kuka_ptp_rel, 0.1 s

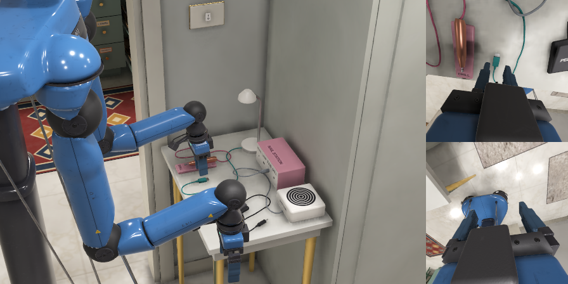R joints 0 -2 116 0 -114 1, 408 -213 875, 0 0 -100, 0 -100 0, 94. L joints 18 -2 98 1 -91 -10, 424 326 778, 9 1 -100, 14 -99 0, 31. Torso joints 705. Base. Camera 165 -1335 2037, 15 81 -57, 98 -18 0

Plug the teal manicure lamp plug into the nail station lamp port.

L: PTP_REL {A1 0.06, A2 -0.12, A3 0.00, A4 0.01, A5 0.13, A6 -0.07}
